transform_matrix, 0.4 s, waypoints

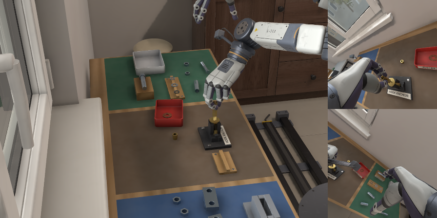R 560 -132 292, 0 0 -100, 100 0 0, 96, tips 15 -12 123, 21 106 124, 4 106 125, -13 107 122, -28 104 102. L 613 102 124, 6 5 -100, -84 -54 -8, 5, tips 16 -37 124, 24 -58 125, 6 -56 124, -10 -43 56, -22 -42 51. Camera 910 1275 867, -10 -84 -53, -99 14 -3
right matrix: 0.001 1.000 -0.001 0.560 1.000 -0.001 0.001 -0.132 0.001 -0.001 -1.000 0.292; gripper: 0.096; thumb: 0.015 -0.012 0.123; index: 0.021 0.106 0.124; middle: 0.004 0.106 0.125; ring: -0.013 0.107 0.122; little: -0.028 0.104 0.102
left matrix: 0.539 -0.840 0.058 0.613 -0.842 -0.537 0.051 0.102 -0.012 -0.076 -0.997 0.124; gripper: 0.005; thumb: 0.016 -0.037 0.124; index: 0.024 -0.058 0.125; middle: 0.006 -0.056 0.124; ring: -0.010 -0.043 0.056; little: -0.022 -0.042 0.051

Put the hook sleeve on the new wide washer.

right matrix: 0.001 1.000 0.000 0.559 1.000 -0.001 0.001 -0.132 0.001 0.000 -1.000 0.293
left matrix: 0.539 -0.840 0.058 0.613 -0.842 -0.537 0.050 0.102 -0.011 -0.076 -0.997 0.112; thumb: 0.016 -0.036 0.124; index: 0.024 -0.059 0.125; middle: 0.006 -0.057 0.124; little: -0.021 -0.041 0.052
